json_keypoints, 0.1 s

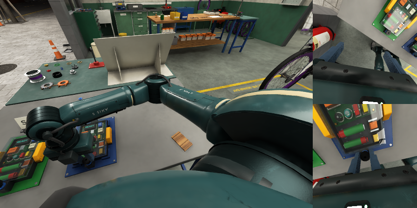R 370 53 58, 0 -1 -100, -40 -91 1, 25. L 421 415 238, 0 0 -100, 0 -100 0, 110. Base. Head -37 44. Camera 95 -50 479, 58 -43 -70, -60 -80 0
{"right": {"points": [370.3, 53.5, 178.2, 379.5, 73.2, 58.0, 361.4, 32.3, 58.3]}, "left": {"points": [421.4, 415.3, 357.6, 421.4, 350.4, 237.6, 421.4, 480.4, 237.6]}, "base": [0.0, 0.0, 0.000], "head": [-0.640, 0.768]}

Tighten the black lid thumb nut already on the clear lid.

{"right": {"points": [367.2, 57.3, 175.2, 374.3, 63.5, 55.1, 359.8, 49.6, 55.2]}, "left": {"points": [421.3, 416.2, 357.3, 421.3, 351.2, 237.4, 421.3, 481.2, 237.3]}, "base": [0.0, 0.1, 0.000]}
